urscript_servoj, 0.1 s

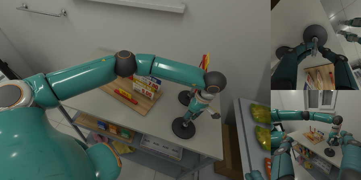R joints 9 53 33 137 124 -59 55, 321 -196 1171, 33 94 -7, 94 -33 8, 126, tips 0 -75 146, 12 74 147, -12 74 147. L joints 101 22 -76 57 -89 88 -126, 559 -10 942, 1 1 -100, -100 3 -1, 11, tips 0 14 145, 12 -12 145, -12 -16 146. Torso joints 470. Base. Camera 176 -114 1487, 38 53 -76, 82 -57 1
servoj([0.1533, 0.9228, 0.5746, 2.3937, 2.1666, -1.0370, 0.9637]) # right
rq_move(0) # right
set_thumb([0.000, -0.075, 0.146]) # right
set_index([0.012, 0.074, 0.147]) # right
set_middle([-0.012, 0.074, 0.147]) # right
servoj([1.7619, 0.3912, -1.3251, 1.0036, -1.5539, 1.5401, -2.1952]) # left
rq_move(232) # left
set_thumb([0.000, 0.014, 0.145]) # left
set_index([0.012, -0.012, 0.145]) # left
set_middle([-0.012, -0.016, 0.146]) # left
set_torso([0.470])
set_base([0.000, 0.000, 0.0000])

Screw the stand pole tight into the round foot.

servoj([0.1548, 0.9244, 0.5771, 2.3952, 2.1674, -1.0361, 0.9657]) # right
servoj([1.7535, 0.3799, -1.2960, 0.9882, -1.5760, 1.5631, -1.7567]) # left
rq_move(227) # left
set_thumb([0.000, 0.015, 0.145]) # left
set_index([0.012, -0.014, 0.145]) # left
set_middle([-0.012, -0.017, 0.145]) # left
set_base([0.000, 0.000, 0.0002])
